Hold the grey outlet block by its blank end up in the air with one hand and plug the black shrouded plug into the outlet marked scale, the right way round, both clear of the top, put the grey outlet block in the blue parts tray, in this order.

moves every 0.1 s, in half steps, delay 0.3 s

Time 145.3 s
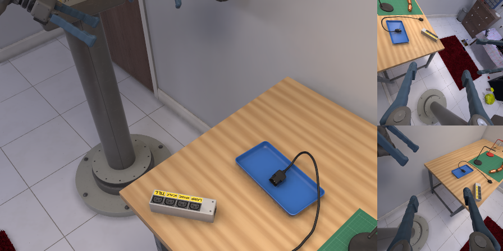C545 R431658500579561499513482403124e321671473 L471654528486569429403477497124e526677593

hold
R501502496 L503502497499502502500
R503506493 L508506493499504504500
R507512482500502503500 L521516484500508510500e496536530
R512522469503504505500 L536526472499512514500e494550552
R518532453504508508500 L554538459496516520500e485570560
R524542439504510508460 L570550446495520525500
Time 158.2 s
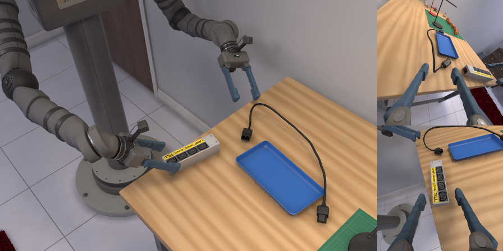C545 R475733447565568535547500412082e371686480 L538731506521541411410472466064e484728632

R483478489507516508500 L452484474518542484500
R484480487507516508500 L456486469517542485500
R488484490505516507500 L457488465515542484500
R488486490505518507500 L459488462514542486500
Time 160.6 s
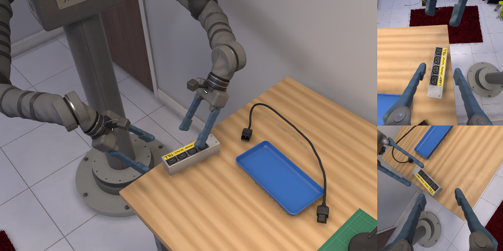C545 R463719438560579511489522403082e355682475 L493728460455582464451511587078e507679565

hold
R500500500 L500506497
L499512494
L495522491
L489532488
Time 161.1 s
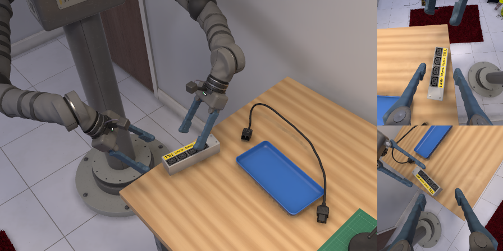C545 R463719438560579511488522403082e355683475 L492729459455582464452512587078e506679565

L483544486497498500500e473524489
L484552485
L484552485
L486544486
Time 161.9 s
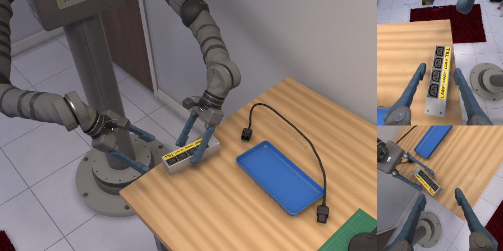C545 R463719438560579511488522403082e355683475 L489741455455581463451512586078e499683560

hold
L500500500500500500460
L500500500500500500460
L500500500500500500460
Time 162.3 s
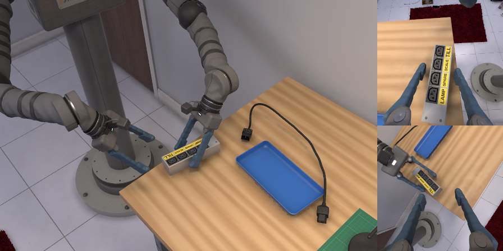C545 R463719438560579511488522403082e355683475 L488744454455581463451513586078e498684560

L500500500500500500460
L500500500500500500460
L500500500500500500490
L500500500500500500490
L500500500500500500490
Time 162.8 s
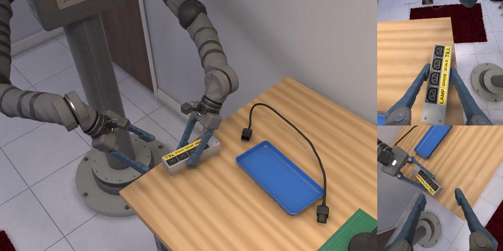C545 R463719438560579511488522403082e355683475 L488744454455581463451513586051e498684560

L500500500500500500490
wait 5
L500490500
R502498501 L500478500502498501500
R503496503502502501500 L503460500505490504500
R506492505 L507448501508482506500
R508488506503504500500e509502502 L512444502510472510500
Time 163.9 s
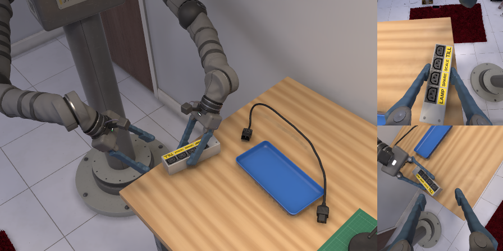C545 R463719438560579511488522403082e355683475 L488743454455581463451512586049e498684559

R511484509503506500500 L515448504513466513500
R512482510504506501500 L515458504516464515500
R512482510504506501500 L515466504516462515500
R511482509504506501500 L515470504515462517500
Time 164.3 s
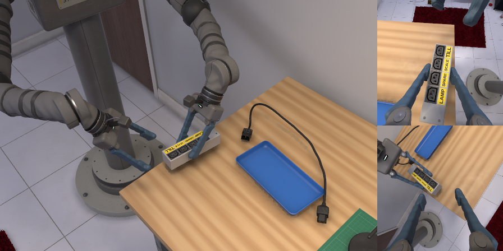C545 R464717439560579511486523404082e356682475 L489735454456581461440506580049e501682561

R511482509504506501500 L515474504515460517500
R512482510504506501500 L515476504516460518500e505508509
R512482510504506501500 L515480504517462517500
R511482512504506501500 L513482503516462515500
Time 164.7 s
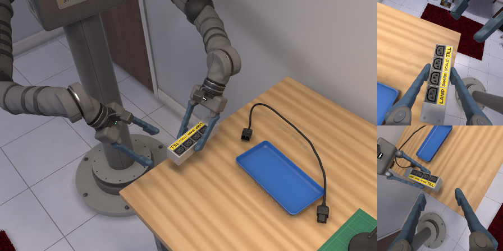C545 R467714441560579511482526405082e358682475 L492729455458580458423492563049e504682564

R511480512506506499500 L513484503515462517500
R511480512506506499500 L513484503516460518500
R512480510504506501500 L513484503516462518500
R512480510504506501500 L513484503516462518500
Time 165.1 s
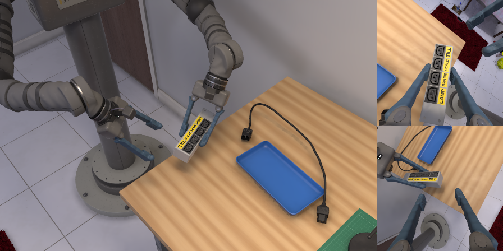C545 R469711442560580510479528407082e359681475 L494725456460580456411478541049e505683565

R512480510504508501500 L515486504515462517500
R511480512504508501500 L515488504515460517500
R511480512504506501500 L513488503513460519500
R511480512506506499500 L512488504515462520500
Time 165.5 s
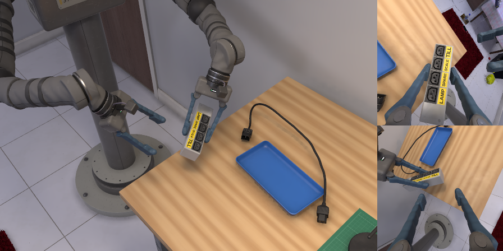C545 R471707444560579511475531408082e361679475 L497723456461580454408464516049e506683567

R511480512506506499500 L512488504515462520500
R511480512506506499500 L512490504515462520500e496508502
R511480512504506501500 L513490503515462520500
R512480510504508501500 L512490502515462520500e505500504
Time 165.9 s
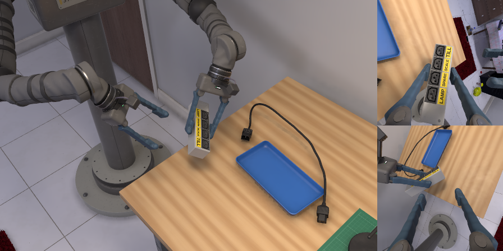C545 R473704446560579510471534411082e362678475 L499721457464580452412454490049e506685568

R512480510504508501500 L513488503516462518500e511494506
R511480512504506501500 L512490504513462519500e509496508
R511478512506506499500 L512490504515462520500
R511478512506506499500 L512492504515462520500
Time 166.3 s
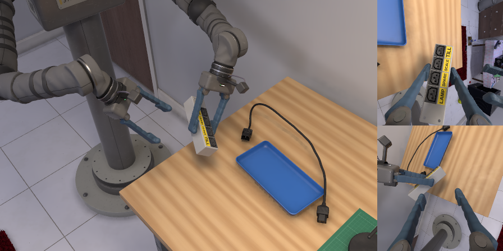C545 R475700448560579510467536413082e364677474 L501719457465580451424446465049e506686569

R511478512506508499500 L512490504515462520500e508494506
R513478513504506501500 L510492503513462519500e509496508
R513478513504506501500 L512492502512462520500
R513480513504506501500 L510492503514462521500
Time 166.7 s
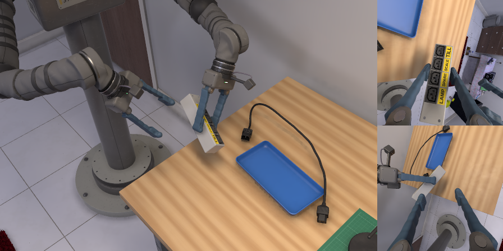C545 R477696450561579510463539416082e366676474 L504718458467580450442442443049e507685570

R511480512506508499500 L512492504514462521500e511492506
R511480512506508499500 L510492503515462520500e511492506
R512478510506508499500 L512492504513462519500e508496506
R514478511504506501500 L509492505512462520500e505498504
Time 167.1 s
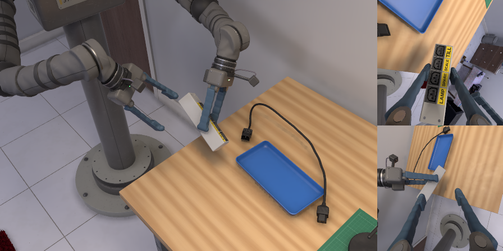C545 R479693453561579510460541418082e368674474 L505716459469581449465441427049e508685571

R513478513504506501500 L510492503512462520500e509494508
R513480513504508501500 L510492503514460521500e509492505
R513482513506508499500 L510492503514462521500
R516482513506508499500 L509492505514462521500
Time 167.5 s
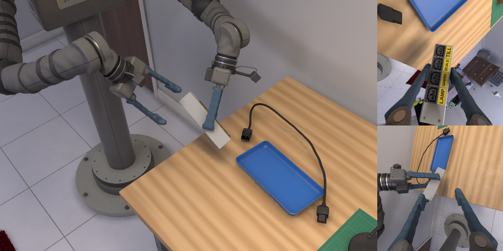C545 R482689455561578510456544422082e370673475 L507715459472581449491445417049e510684572

R517482514506506499500 L510492503512462520500e509492505
R517482514506508499500 L507494503512462520500e509490505
R517486514504508501500 L509492502512462520500
R518490512503506500500e519502508 L506492502512466517500
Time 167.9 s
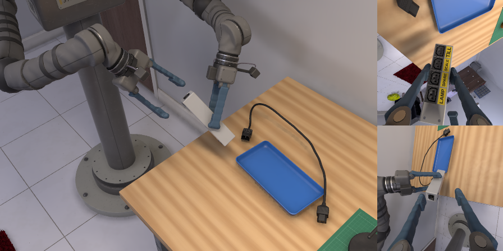C545 R484685457562578509452547426082e372671475 L509714460474582449519453414049e511683572

R520496511503504500500 L506494502510472513500
R518504510503504500500 L503496503505480509500e507492503
R515508507 L502498501503488505500e511490506
R510508503 L502498501
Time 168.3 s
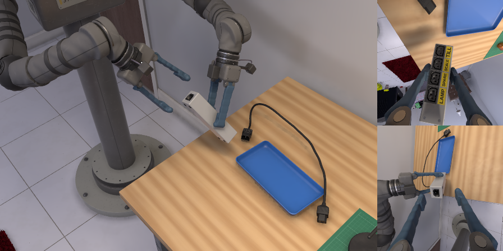C545 R487683459562578509449548429082e376670476 L511713460476583449543463418049e512682572

L502498501500498503500
hold
hold
hold
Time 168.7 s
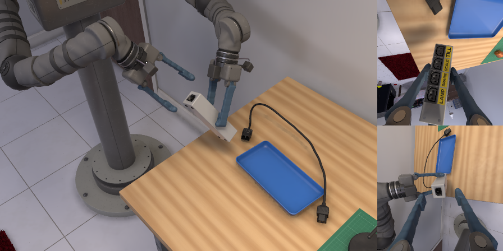C545 R490684460562578509448549430082e378671477 L511713461477583450550466421049e513680573

R500504503501502498500
R502508504501504496500
R511520506501506496500
R521530506501504496500
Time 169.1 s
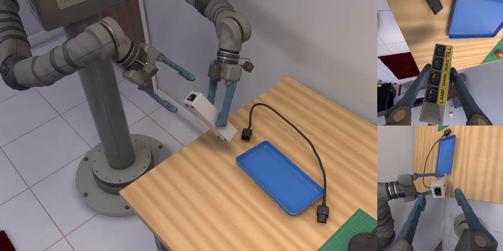C545 R490684460562578509448549430082e378671477 L511713461476583449551466421049e513680573

R532542508
R536546506500502497500
R536544506
R533540504e515506510
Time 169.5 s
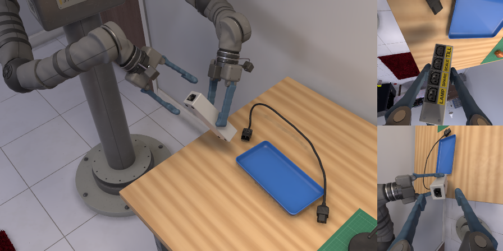C545 R492688461564576508448551432082e378675478 L511713461476583449551466421049e513680573

R526528503e512498504
R517520501
hold
R503504500
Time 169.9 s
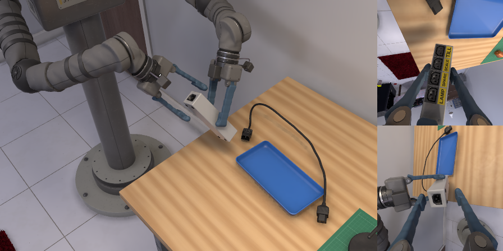C545 R499696462565576507447551432082e382678481 L511713461476583449551466421049e513680573

hold
R500500500500500500460
R500500500500500500460
R500500500500500500460
hold
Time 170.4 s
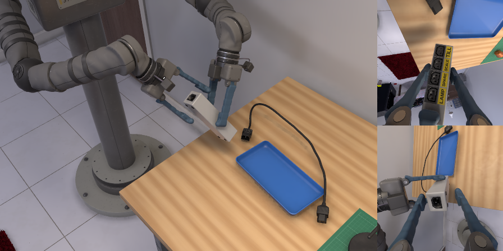C545 R500698462565576507447552432082e383677482 L511713461476583449551466421049e513680573

hold
R500500500500500500460
R500500500500500500460
R500500500501500498490
R500500500501500498490
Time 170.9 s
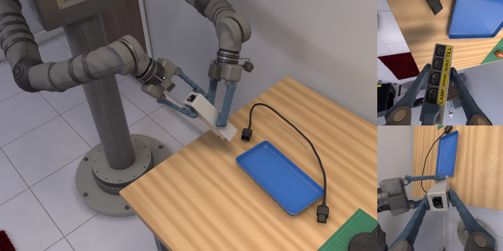C545 R500698462565576507447551432046e383677482 L511713461477583450551466421049e513680573

R500500500501500498490
hold
hold
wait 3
L500500500500500500525
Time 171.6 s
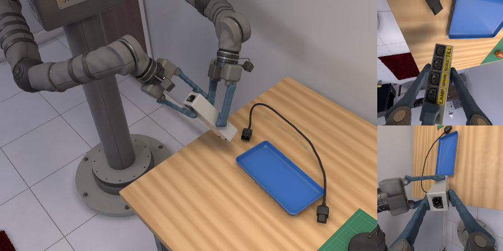C545 R500698462565576507447551432045e383677482 L511713461477583450551466421049e513680573

hold
hold
hold
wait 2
L500496503
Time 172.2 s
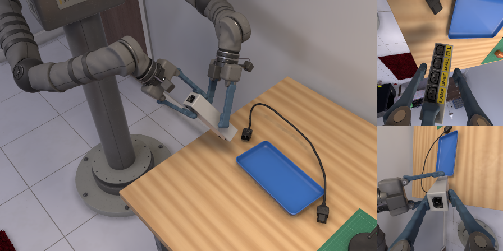C545 R500698462565576507447552433044e383678482 L511713461477583450551466421075e513680573

L504488508
L510472519
L519456531502496501500
L533456542505488504500
L548470549511478509500
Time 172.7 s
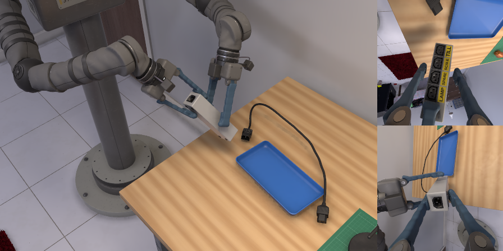C545 R500698462565576507447552433044e383678482 L511711461477583450551466421075e513680573

L557498547516470513500
L557524538519464515500
L553542530519462515472
L549550525520460514500
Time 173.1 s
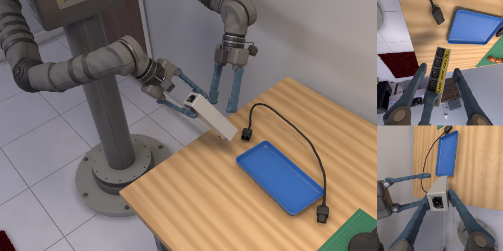C545 R500698462565575507447552433044e383678482 L518705469479584451559471424075e518677578

L549552525521460512500e505492504
L548552526523462513500
L547552531524462512500
L546554532522462510500e504490498
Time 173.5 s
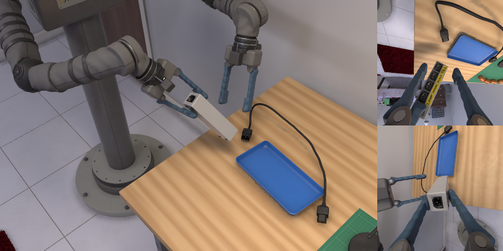C545 R500698462565576507447552433044e383678482 L527712474482588456577485438061e520677581

L540558530521466509500e503492500
L534564525518472507500
L520562516512480504500
L508550506507490501500
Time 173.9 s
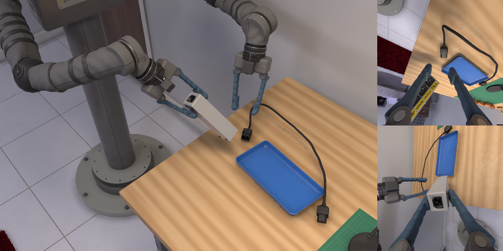C545 R500698462565576507447552433044e383678482 L536722480484592465590499457047e520676581

L502530504503496500500
L500514500
hold
hold
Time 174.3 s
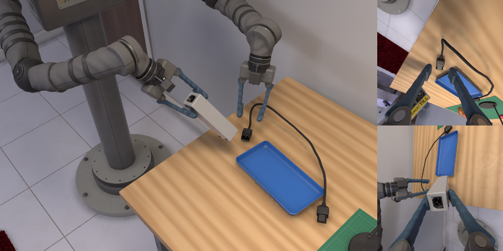C545 R500698462565576507447552433044e383678482 L539732482485594470595505468047e519676580

hold
L498506499
L497514500501498498500
L496530499
L495544496
